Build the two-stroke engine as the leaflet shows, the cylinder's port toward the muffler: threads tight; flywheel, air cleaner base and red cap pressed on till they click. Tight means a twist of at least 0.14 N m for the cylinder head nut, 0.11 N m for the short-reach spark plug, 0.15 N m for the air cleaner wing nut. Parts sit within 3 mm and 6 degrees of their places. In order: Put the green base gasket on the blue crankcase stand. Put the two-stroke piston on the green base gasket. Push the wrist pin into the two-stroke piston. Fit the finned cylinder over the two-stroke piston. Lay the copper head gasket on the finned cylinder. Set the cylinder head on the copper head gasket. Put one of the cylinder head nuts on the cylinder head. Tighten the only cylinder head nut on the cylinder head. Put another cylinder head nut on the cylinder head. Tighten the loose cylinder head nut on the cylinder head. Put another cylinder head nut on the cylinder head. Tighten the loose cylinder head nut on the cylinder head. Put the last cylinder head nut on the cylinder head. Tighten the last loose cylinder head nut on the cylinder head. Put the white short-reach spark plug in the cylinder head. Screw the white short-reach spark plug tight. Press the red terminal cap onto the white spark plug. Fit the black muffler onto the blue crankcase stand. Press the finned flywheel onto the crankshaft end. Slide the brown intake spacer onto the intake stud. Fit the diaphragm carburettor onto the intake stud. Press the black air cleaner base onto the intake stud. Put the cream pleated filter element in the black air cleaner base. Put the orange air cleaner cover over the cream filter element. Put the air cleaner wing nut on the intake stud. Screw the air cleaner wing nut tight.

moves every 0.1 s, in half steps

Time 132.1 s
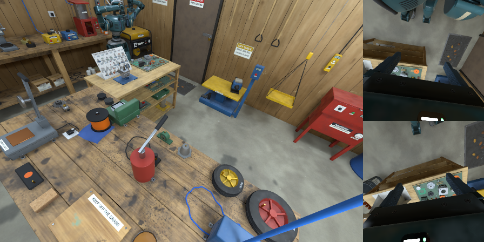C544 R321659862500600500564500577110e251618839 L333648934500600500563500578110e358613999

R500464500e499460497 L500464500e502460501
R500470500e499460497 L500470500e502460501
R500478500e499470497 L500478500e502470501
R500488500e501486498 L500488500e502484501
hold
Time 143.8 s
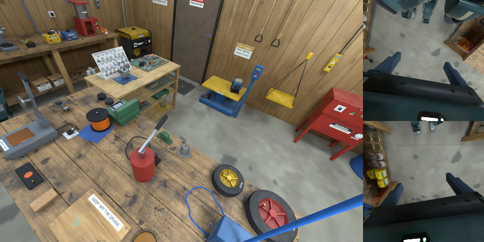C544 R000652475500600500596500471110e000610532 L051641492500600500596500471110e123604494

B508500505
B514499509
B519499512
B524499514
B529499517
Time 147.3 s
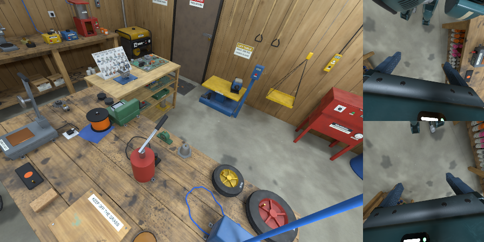C544 R089652263500600500582500557110e015610260 L121641329500600499582500557110e164604388

B542499526
B538499523
B533499520
B528499518
B523499515
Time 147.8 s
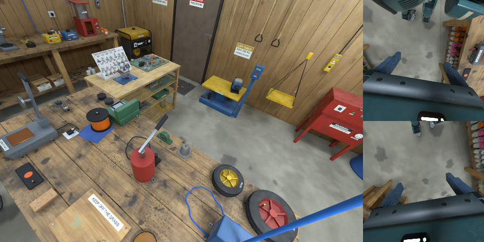C544 R109652250500600500577500563110e035610241 L135641319500600500577500564110e173604381

B518499511
B513499508
B508499505
hold
hold
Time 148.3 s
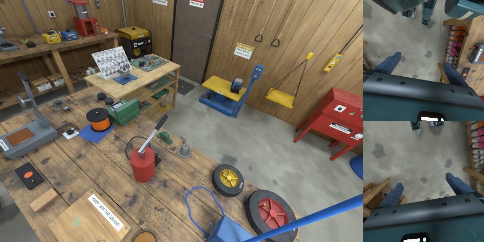C544 R115652246500600500576500565110e042610235 L139641315500600500575500566110e175604378

hold
B501500500
B504500501
B507501501
B511501501
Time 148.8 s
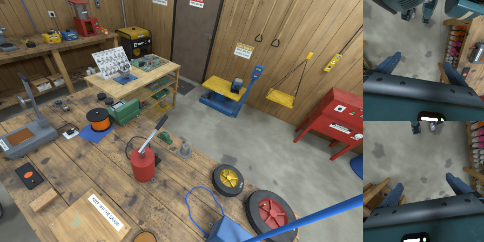C544 R116652246500600500576500566110e043610234 L140641315500600499575500566110e176604378

B514501501
B517501502
B520502502
B524502503
B527503503
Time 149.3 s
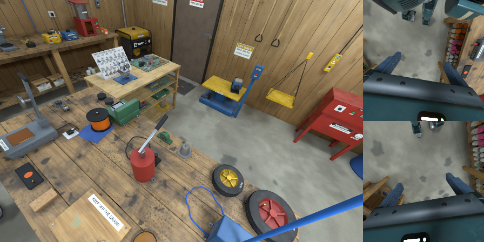C544 R123652239500600500575500566110e050610227 L147641309500600499575500567110e183604371

B530503503
B533503503
B537503504
B540504504
B542504504
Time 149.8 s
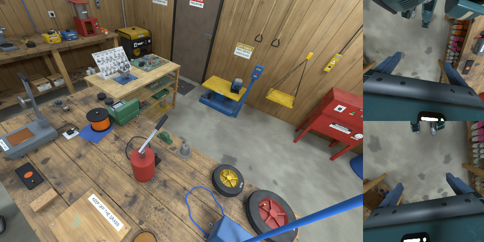C544 R138652227500600500574500567110e065610214 L161641297500600499574500568110e196604360

B545504505
B548505505
B550505505
B553505505
B555505506
